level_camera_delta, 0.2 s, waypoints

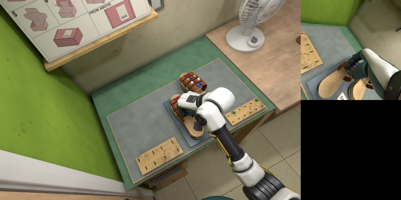R 23 744 330, -5 100 3, -82 -6 57, 5, tips 15 35 125, 24 54 125, 7 56 126, -10 42 57, -22 42 52. Base. Camera 896, -15 87 47, 99 17 0

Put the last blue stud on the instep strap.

R500500500500500500497t500500500r500500500l500500500 B500500500
